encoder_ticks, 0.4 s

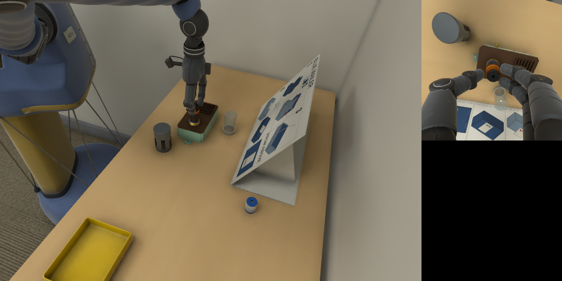R joints -33 128 40 128 -71 24 83, 583 -365 124, 0 0 -100, 32 95 0, 30, tips 0 -27 176, 15 25 178, -15 26 178. Torso joints 498. Base. Camera 524 -1115 686, 12 71 -69, 99 -12 5
1676,3499,2500,3502,1245,2321,2994,30,0,-27,176,15,25,178,-15,26,178,498,0,0,2048

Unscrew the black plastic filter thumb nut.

1661,3489,2524,3503,1228,2319,3504,29,0,-26,176,15,25,178,-15,26,178,499,0,0,2048
